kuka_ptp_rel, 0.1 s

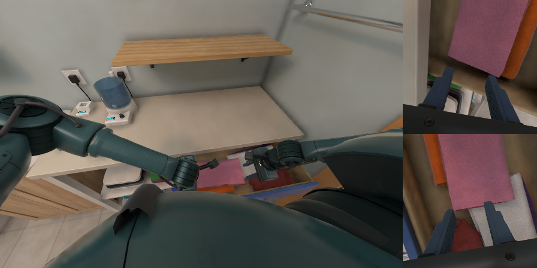R joints 71 90 -118 135 -137 40 -18, 276 -298 875, 28 21 -94, 95 -21 24, 40. L joints 89 -3 -122 111 -131 67 26, 342 -68 893, 41 -13 -90, -88 21 -43, 45. Torso joints 473. Base. Head -20 49. Camera 103 -27 1398, 62 -23 -75, -34 -94 0

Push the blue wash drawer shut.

R: PTP_REL {A1 0.08, A2 2.47, A3 1.10, A4 0.17, A5 6.39, A6 0.11, A7 -6.14}
L: PTP_REL {A1 1.61, A2 3.90, A3 1.14, A4 3.02, A5 0.53, A6 -2.24, A7 -1.30}
